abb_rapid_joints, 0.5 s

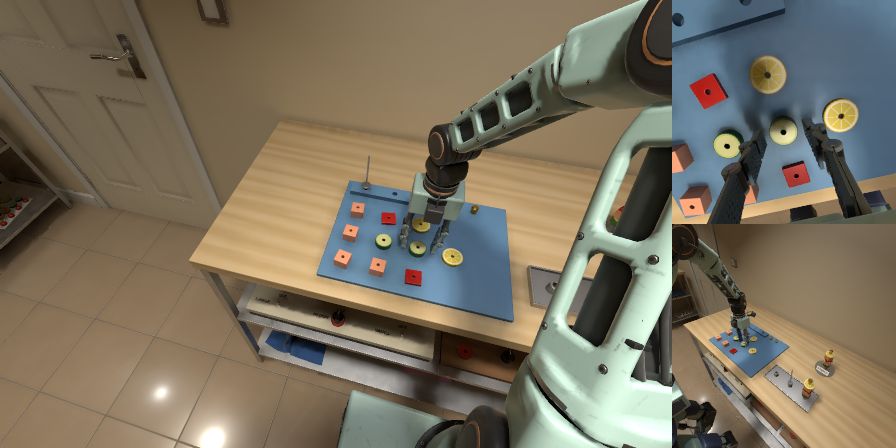R joints 9 34 25 113 -23 38 30, 467 93 48, 0 0 -100, 3 -100 0, 54. Torso joints 389. Base. Camera -7 156 659, 60 18 -78, 28 -96 0
MoveAbsJ [8.9,33.8,25.5,113.3,-22.9,37.8,29.7], vmax, fine, tool0;
g_MoveTo 53.6;
Set_torso [389.1];
Set_base [0.0,0.0,0.0];

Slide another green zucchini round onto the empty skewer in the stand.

MoveAbsJ [8.2,34.7,24.7,113.6,-23.6,36.3,30.3], vmax, fine, tool0;
Set_base [-0.1,-0.1,0.0];
